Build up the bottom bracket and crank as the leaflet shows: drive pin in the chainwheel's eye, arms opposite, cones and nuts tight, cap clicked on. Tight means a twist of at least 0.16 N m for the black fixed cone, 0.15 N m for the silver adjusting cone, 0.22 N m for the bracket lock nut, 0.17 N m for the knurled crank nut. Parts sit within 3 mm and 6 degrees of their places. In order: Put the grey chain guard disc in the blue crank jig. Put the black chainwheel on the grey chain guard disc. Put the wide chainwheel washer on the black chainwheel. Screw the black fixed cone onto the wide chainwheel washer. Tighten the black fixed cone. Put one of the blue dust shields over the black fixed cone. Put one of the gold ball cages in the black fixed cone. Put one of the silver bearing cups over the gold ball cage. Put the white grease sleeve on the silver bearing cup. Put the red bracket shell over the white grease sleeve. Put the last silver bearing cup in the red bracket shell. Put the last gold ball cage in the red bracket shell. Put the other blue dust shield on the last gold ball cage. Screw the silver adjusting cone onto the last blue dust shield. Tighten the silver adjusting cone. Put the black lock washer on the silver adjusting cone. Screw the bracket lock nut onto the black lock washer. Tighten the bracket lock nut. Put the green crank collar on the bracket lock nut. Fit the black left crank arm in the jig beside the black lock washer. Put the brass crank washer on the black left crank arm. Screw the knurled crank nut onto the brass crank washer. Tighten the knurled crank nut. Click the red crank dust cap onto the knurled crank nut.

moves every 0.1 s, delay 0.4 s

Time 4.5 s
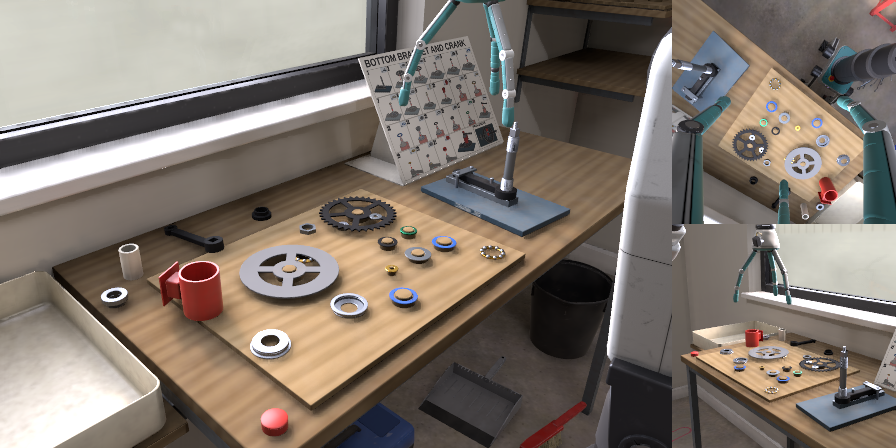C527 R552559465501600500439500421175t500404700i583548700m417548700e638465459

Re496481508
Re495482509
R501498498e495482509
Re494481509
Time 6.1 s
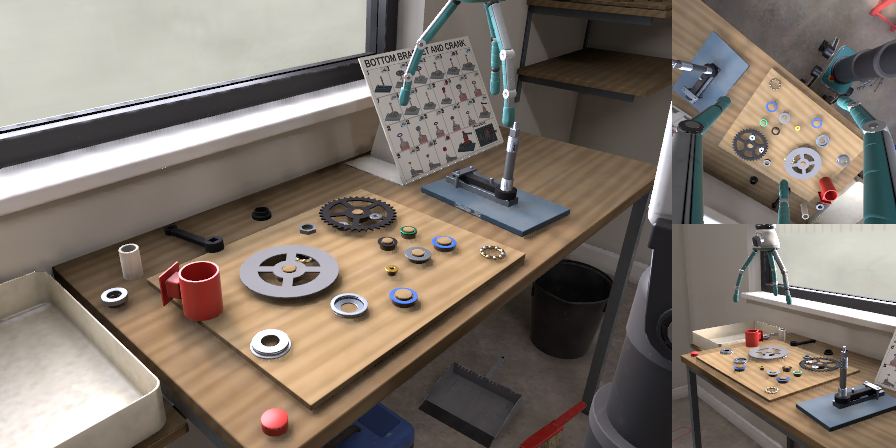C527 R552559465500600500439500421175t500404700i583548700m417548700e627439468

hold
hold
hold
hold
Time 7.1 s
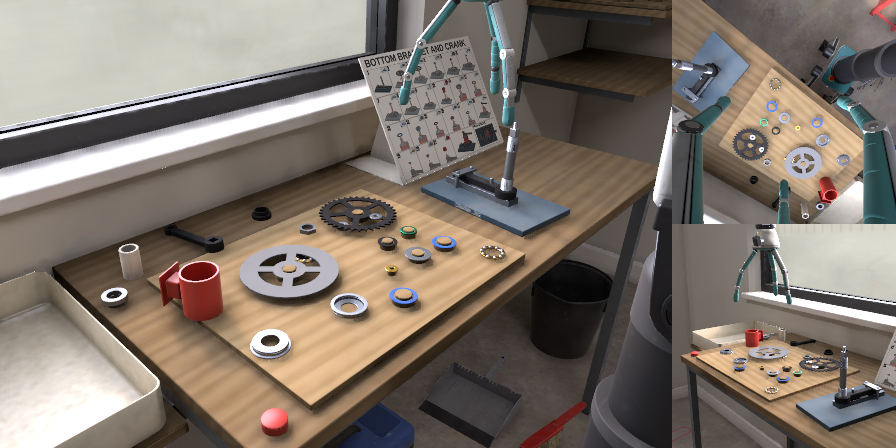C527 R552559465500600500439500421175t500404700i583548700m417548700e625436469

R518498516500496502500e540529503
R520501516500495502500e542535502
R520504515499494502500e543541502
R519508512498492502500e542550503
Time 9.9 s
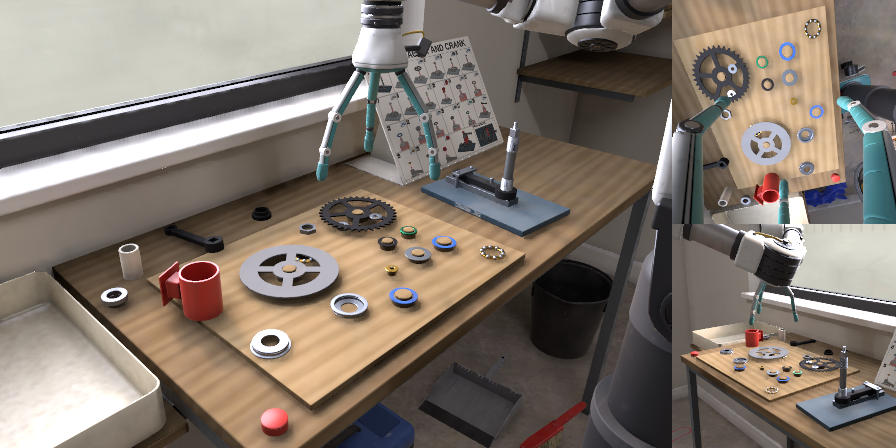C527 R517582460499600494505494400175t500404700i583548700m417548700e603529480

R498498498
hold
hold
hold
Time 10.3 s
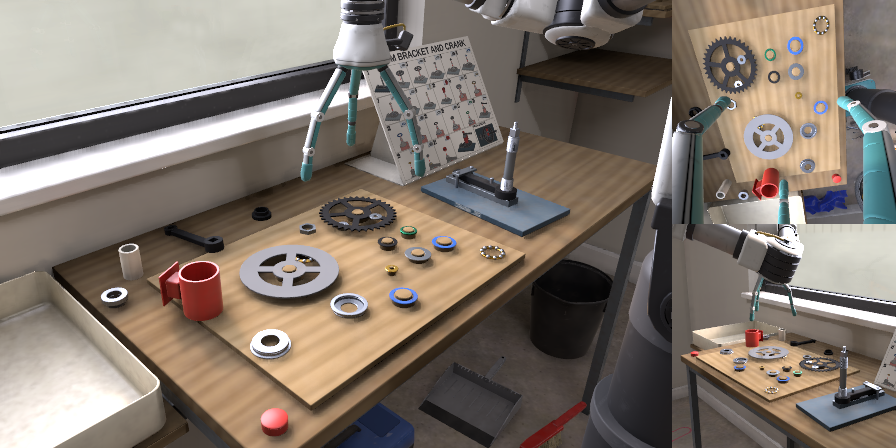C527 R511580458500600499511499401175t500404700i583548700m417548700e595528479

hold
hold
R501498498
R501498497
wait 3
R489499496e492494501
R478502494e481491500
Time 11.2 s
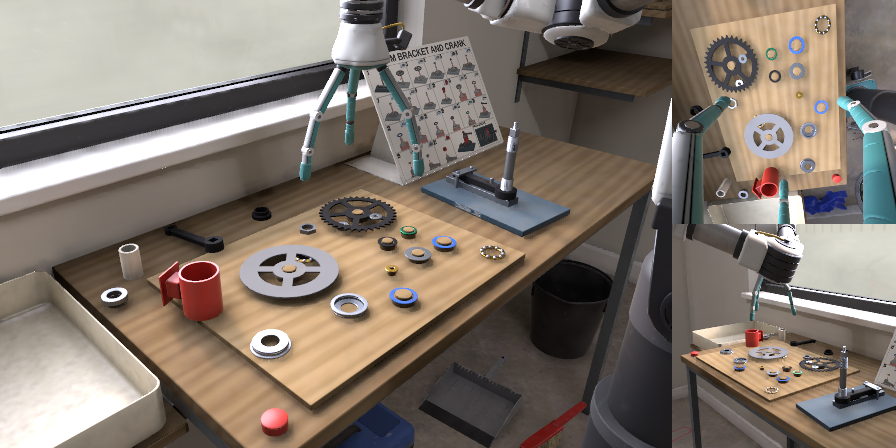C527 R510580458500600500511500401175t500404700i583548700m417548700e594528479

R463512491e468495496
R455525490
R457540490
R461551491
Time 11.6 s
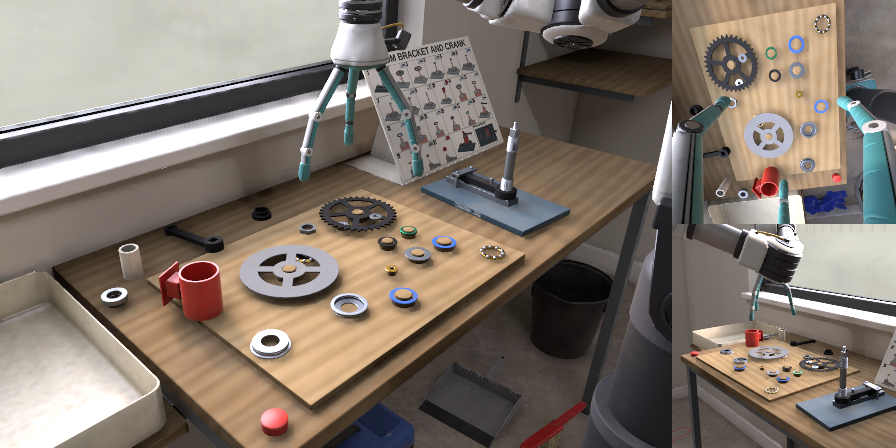C527 R509580457500600500511500401175t500404700i583548700m417548700e593528479

R464554491
R464552491
R471549493
R481546495
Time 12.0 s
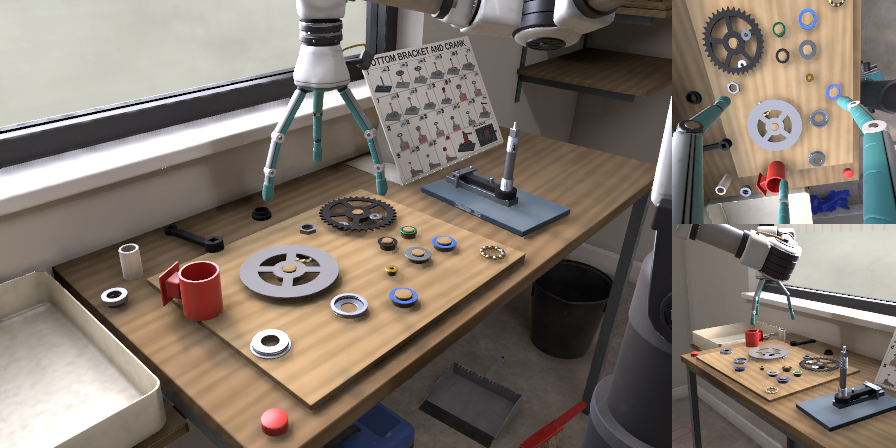C527 R495589455501600499511499401175t500404700i583548700m417548700e582528477

R492540497
R498532498
R500520498
hold
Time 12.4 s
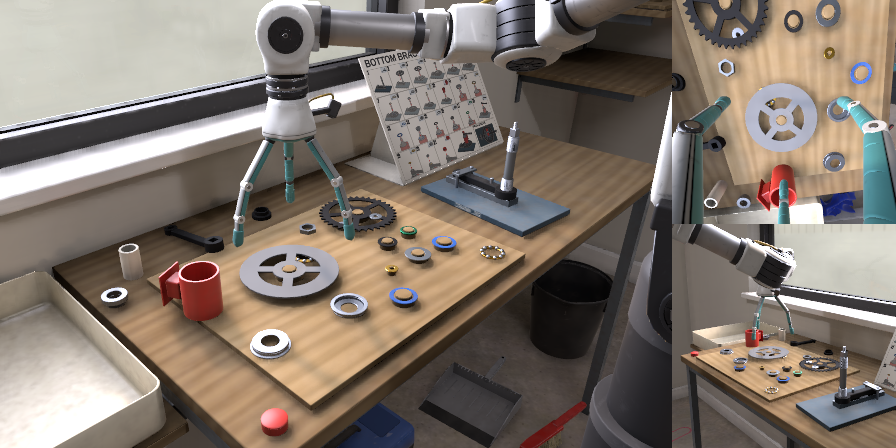C527 R484607453501600499511499401175t500404700i583548700m417548700e572534470

hold
hold
hold
R501505499
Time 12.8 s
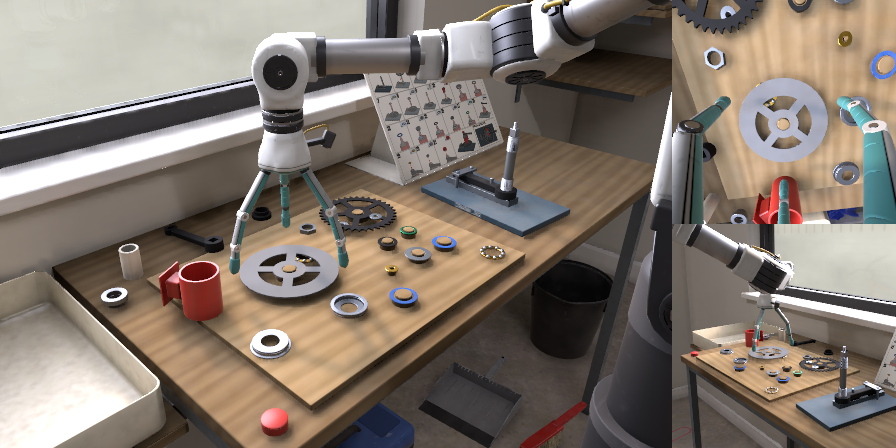C527 R483617453500600500511500401175t500404700i583548700m417548700e571538467

R501511500
R502516500
R501516500
R501515499
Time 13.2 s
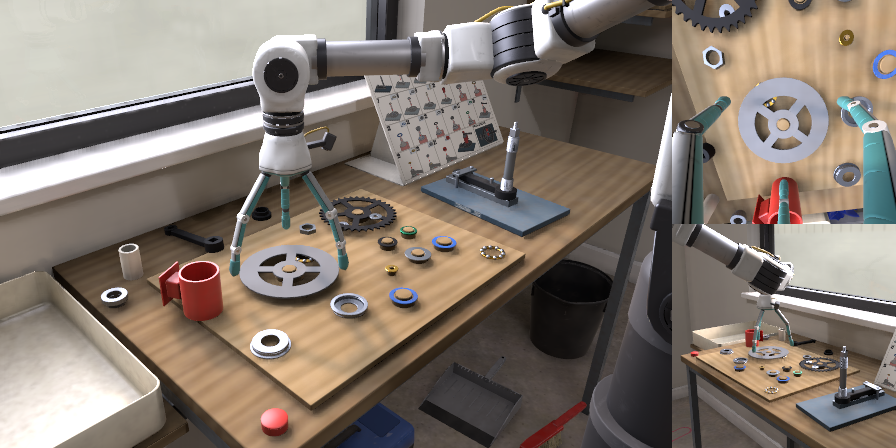C527 R483617453500600500511500401175t500404700i583548700m417548700e571539467

R500513499
R500509498
hold
hold
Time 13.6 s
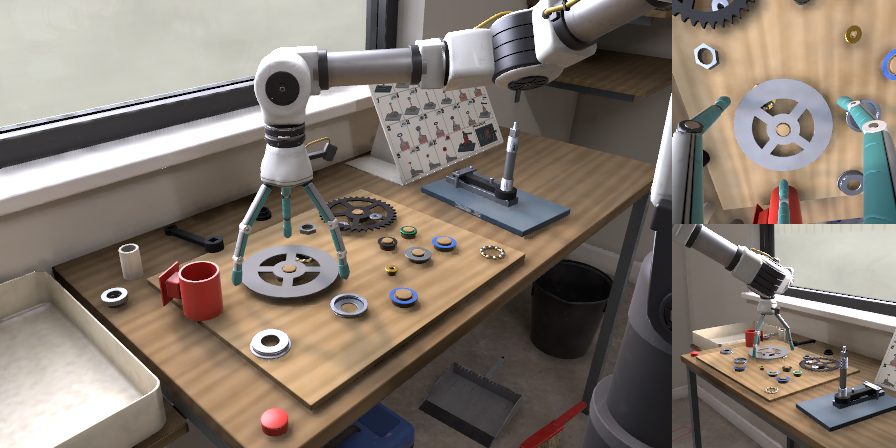C527 R483623453500600500511500401175t500404700i583548700m417548700e571540466

hold
hold
Rt500505500i496498500m504498500
hold
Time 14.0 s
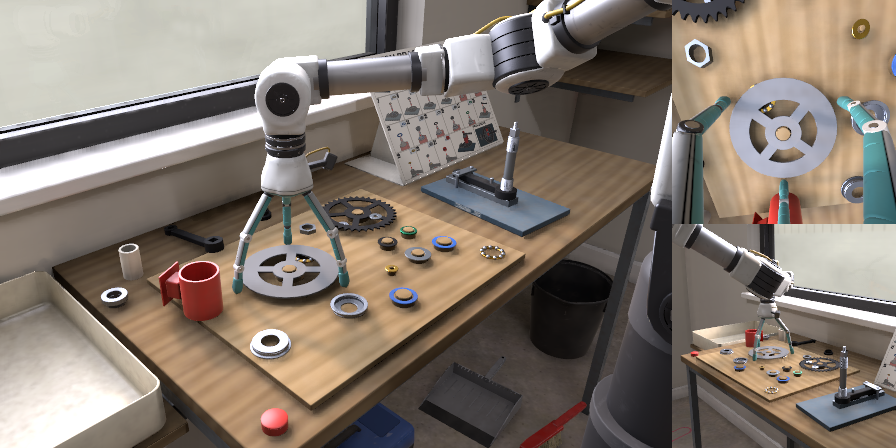C527 R483626453500600500511500401175t500404700i583548700m417548700e571542465

Rt500505500i496498500m504498500
Rt500505500i496498500m504498500
Rt500505500i496498500m504498500
Rt500504500i497498500m503498500
Rt500504500i497498500m503498500
Rt500501500i497498500m503498500
Rt500499500i497498500m499500500
Rt500503501m503498501
Rt500511502i491495503m511494503
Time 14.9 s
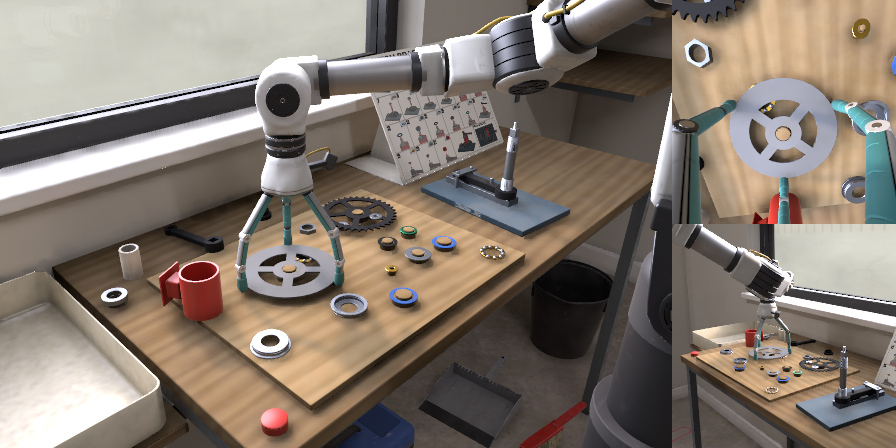C527 R483626453500600500511500401159t500415700i574543700m425543700e571542465

Rt500516502i483490503m519489503
Rt500516502i480488503m520488503
Rt500514502i479488503
hold
Rm520488503
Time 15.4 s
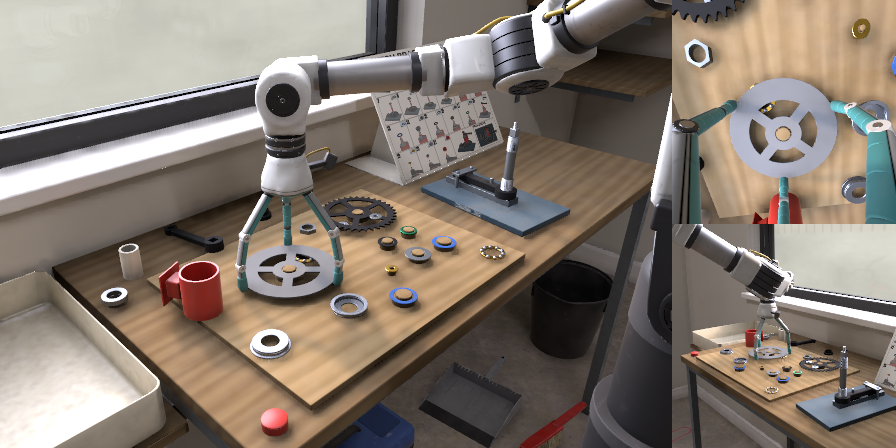C527 R483626453500600500511500401156t500416700i573542700m426543700e571542465

Ri480488503
hold
R500498499
R500495499
R500490499
R500483499
R502476499
R508468504
R517463510
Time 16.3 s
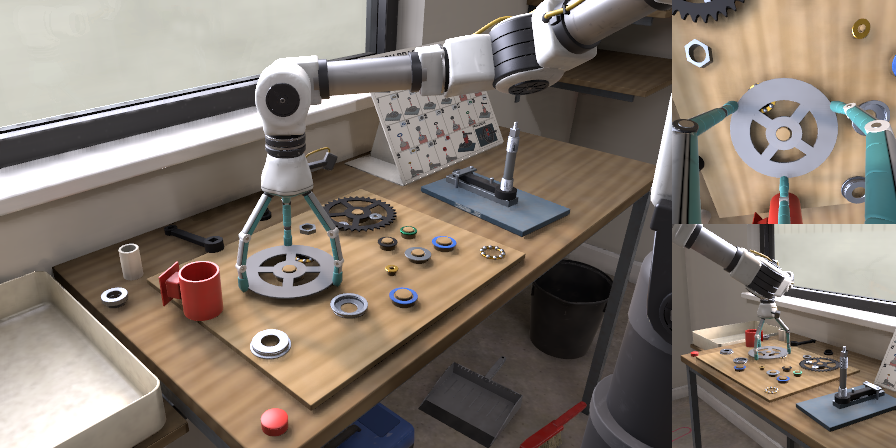C527 R483626453500600500511500401154t500417700i572542700m427543700e571542465

R530462520500499499500
R541464526500498499500
R549467532500497499500
R553469535500496500500
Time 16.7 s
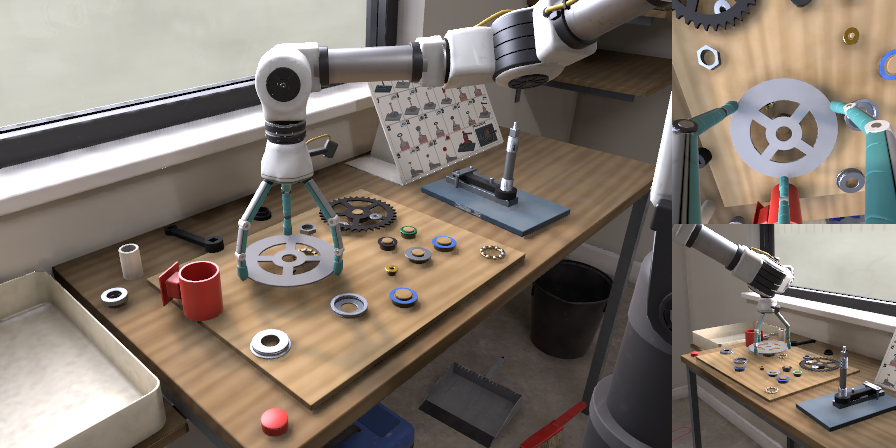C527 R484619453500600500511500401154t500417700i572542700m427543700e572539467

R555471535500496500500
R555473536500495500500i480489503m520489503
R555474536500495499500
R555475536500495499500
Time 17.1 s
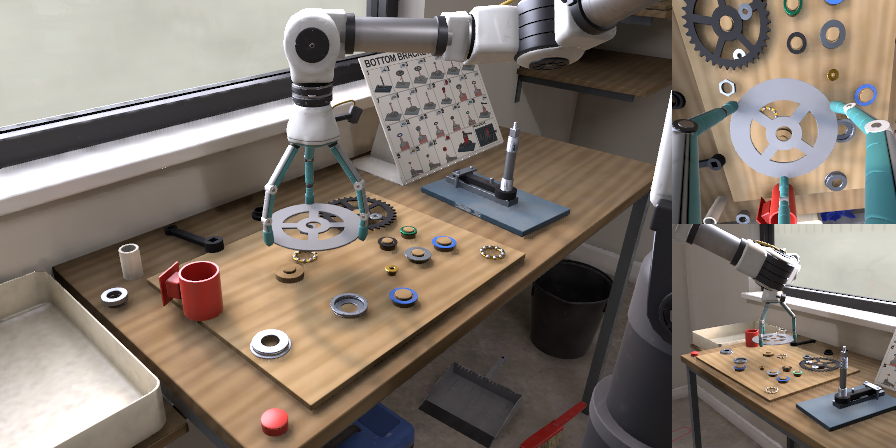C527 R495607461500600500513500401154t500417700i572542700m427543700e584534474

R554473536500495499500
R554470535500494499500
R553467534500494499500
R552465533500494500500
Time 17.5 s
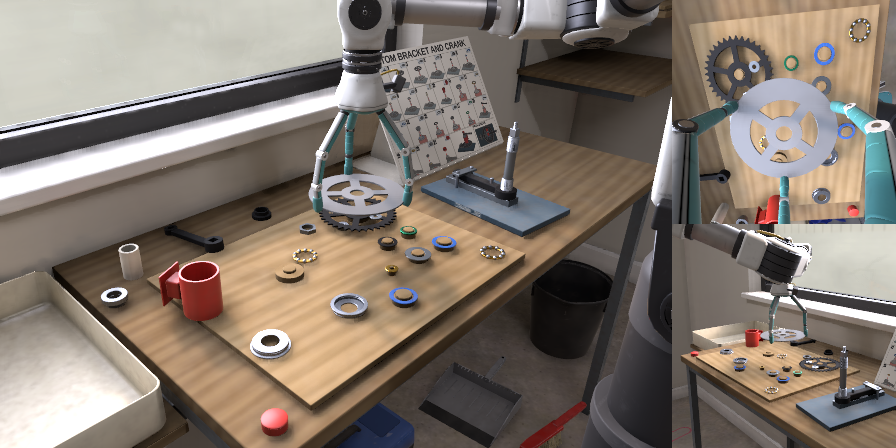C527 R514599473499600500518500402154t500417700i572542700m427543700e603527481

R552467534500495500500
R553472535500495500500
R556481537500495499500
R557489538500494499500
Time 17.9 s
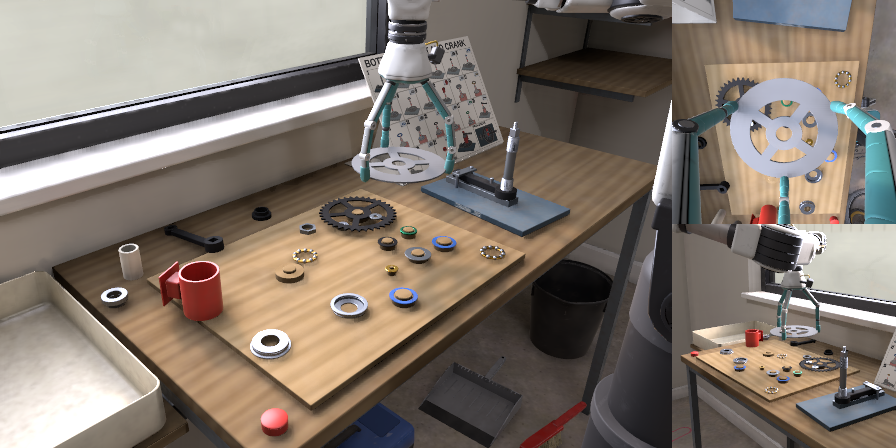C527 R532590485500600500524500403154t500417700i572542700m427543700e621518483

R558494539500495499500
R559497539500495500500t501514502i480490503
R559498539500496500500
R559499538500496500500
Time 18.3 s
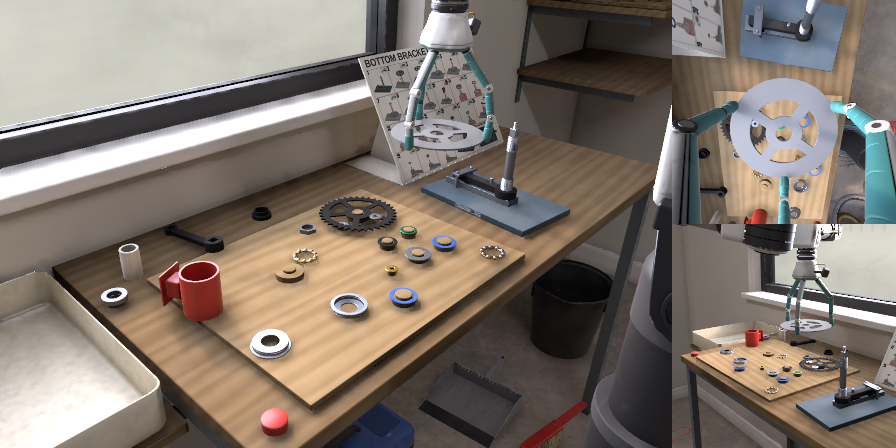C527 R549581497500600500530500405154t500417700i572542700m427543700e637507481

R556500537500496500500
R552501534501497500500
R543501528501498500500t501514503m521489504
R532500520
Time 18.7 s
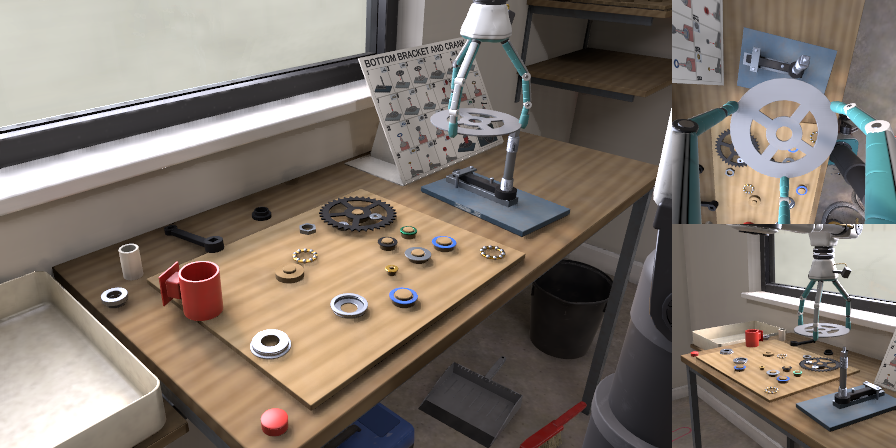C527 R566580508500600500535500406154t500418700i571542700m427543700e651498476

R519499511501499500500
hold
hold
hold
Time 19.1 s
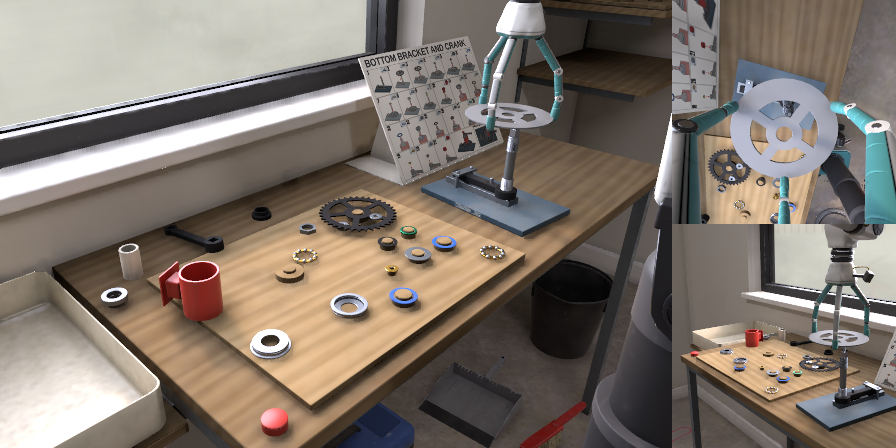C527 R585580521500600499539500408154t500418700i571542700m427543700e659490472

hold
R498507498
R497518497
R497532497500501500500
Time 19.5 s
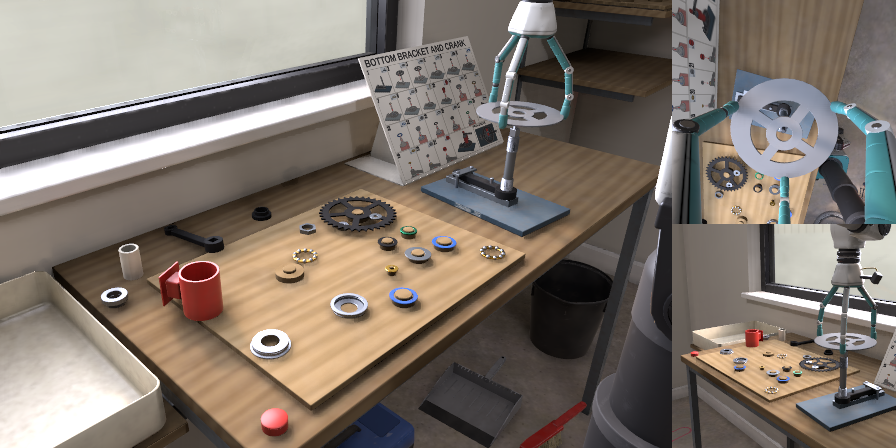C527 R591581525500600500540500409154t500418700i571543700m427544700e661488471

R498542497
R499548498500502500500
R500550498
R500549498t501514502m522489504
R500546498501501500500
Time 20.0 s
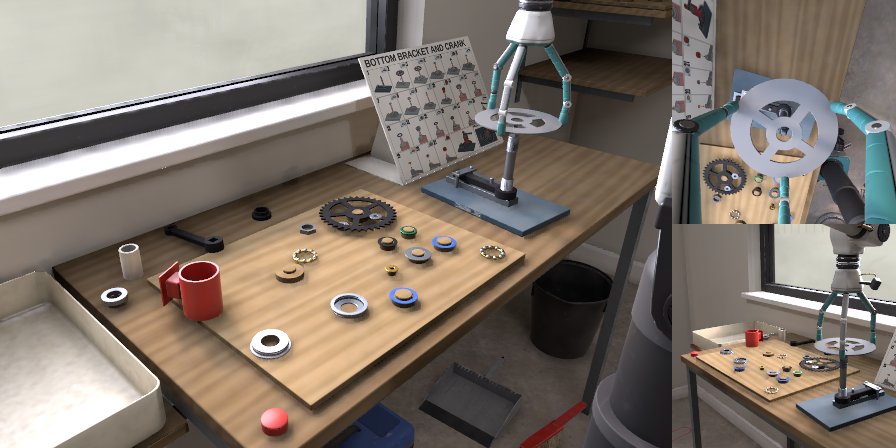C527 R591586525500600500540500408154t500418700i571543700m427544700e659490472

R500537498t501514502i481490503
R500528498500502500500t501513502
R500516498500506500500t501513502
R500509498500511500500t501513502
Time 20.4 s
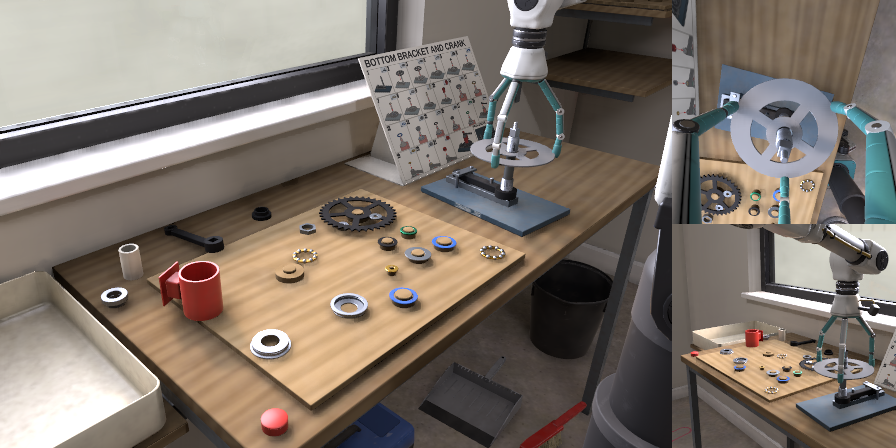C527 R591602525500600500539500408154t500418700i571543700m427544700e656496474

R501503498501515500500t501513502i480490503
R501501498501517500500t501513502
R501501498501518500500t501513502
R500501499500518500500t501513502i479489503
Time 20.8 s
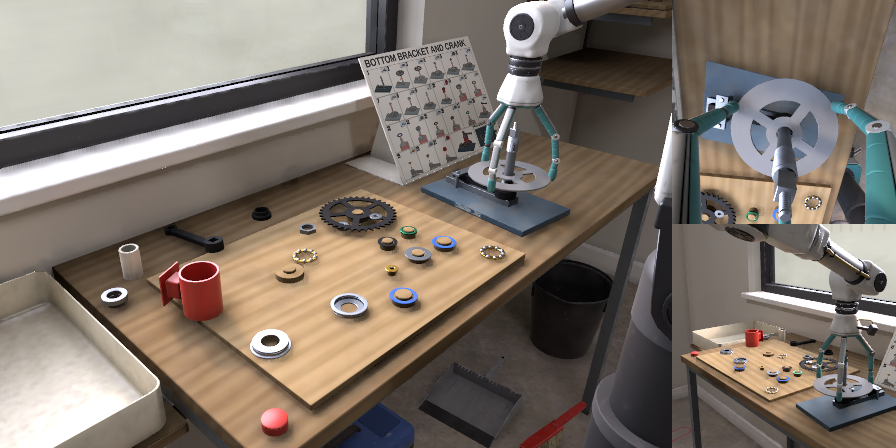C527 R590613525500600500536499407154t500418700i572543700m427544700e654501475

R500501499500517500500t501513502
R500501499500516500500t502513502
R500504498500511500500t502513502i480490503
R500506498t502513502
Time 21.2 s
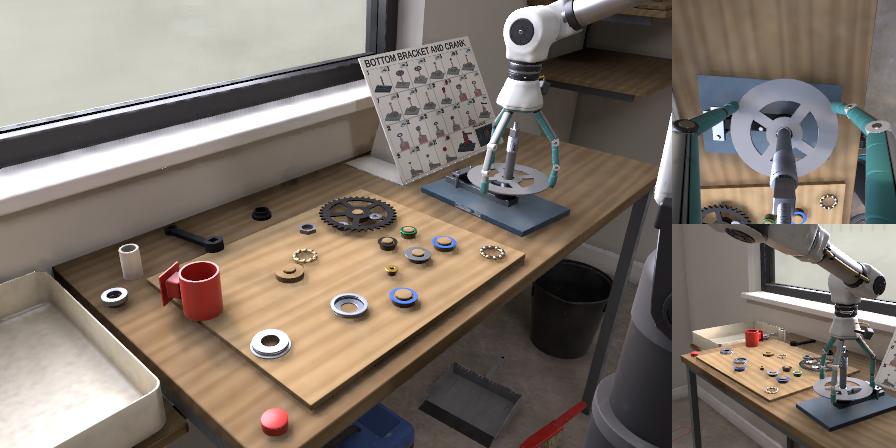C527 R591615525500600500519500402154t500418700i571543700m427544700e653502475

R500508498t502513502
R500508498500501500500t502513502
R500508498t502513502
R500506498t502513502
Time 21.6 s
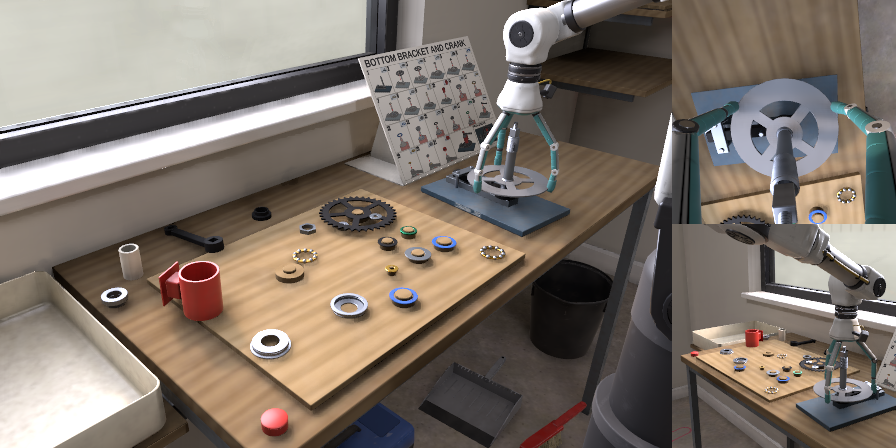C527 R591616525500600500501500400154t500418700i571543700m427544700e653502475

R500504498t502513502
Rt502513502
Rt502513502
Rt502513502
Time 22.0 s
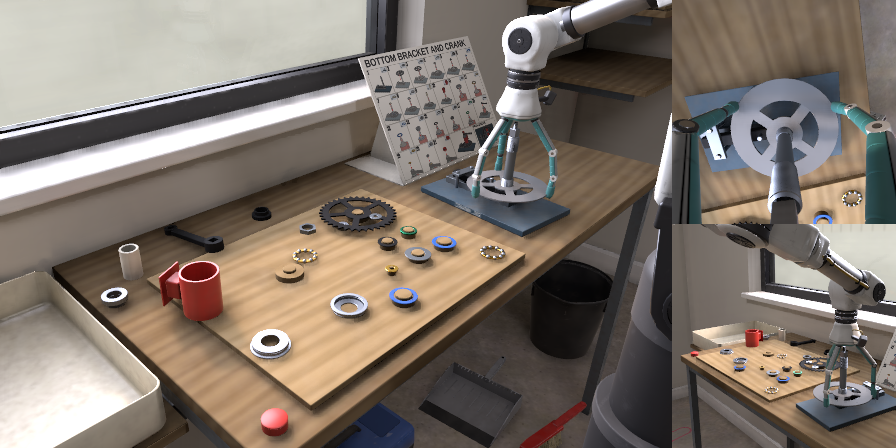C527 R591619525500600500498500400154t500418700i571543700m427544700e652504475

Rt502513502i479489503
Rt502513502
Rt501507501i490495502m510494502
Rt500501500i500501500m500501500
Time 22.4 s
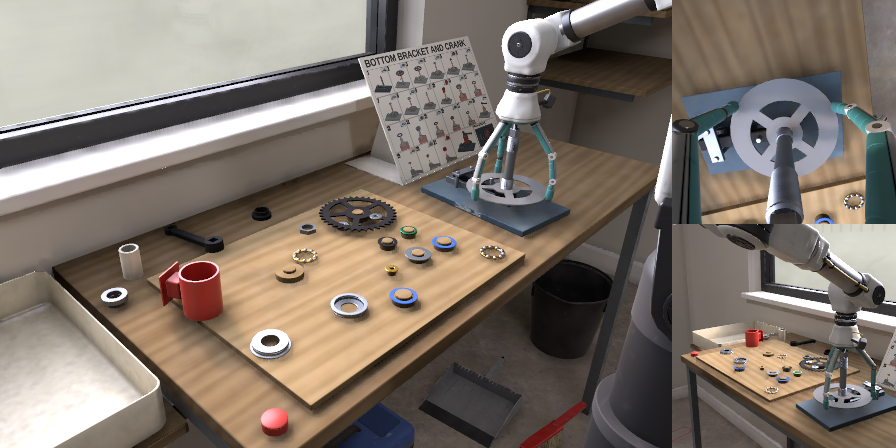C527 R591620525500600500498500400156t500417699i572543700m426544699e652505475

Rt500499500i501501500m499501500
Rt500499500i501501500m499501500
Rt500498500i501501500m499501500
Rt500498500i502501500m498501500
Rt500491500i507503500m493503500
Rt500489500i509503500m493503500
Rm495501500
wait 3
R500494499
